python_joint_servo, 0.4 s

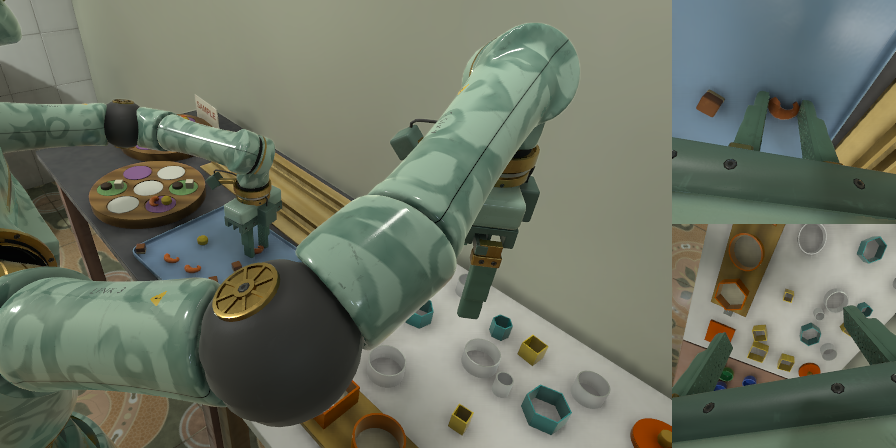R joints 155 62 -125 79 -120 134 -167, 497 -471 295, -1 0 -100, 77 64 0, 110. L joints 89 8 -82 81 112 -114 31, 527 -10 18, 0 0 -100, 98 20 0, 30. Torso joints 216. Base. Camera 117 -653 634, 56 58 -59, 74 -67 5
right.servo_j([2.713, 1.074, -2.187, 1.379, -2.096, 2.347, -2.918])
right.gripper.move(0.110)
left.servo_j([1.558, 0.137, -1.438, 1.414, 1.959, -1.987, 0.542])
left.gripper.move(0.030)
torso.move(0.216)
base.move(0.000, 0.000, 0.000)

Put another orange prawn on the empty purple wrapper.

left.servo_j([1.559, 0.135, -1.438, 1.411, 1.961, -1.987, 0.541])
left.gripper.move(0.026)
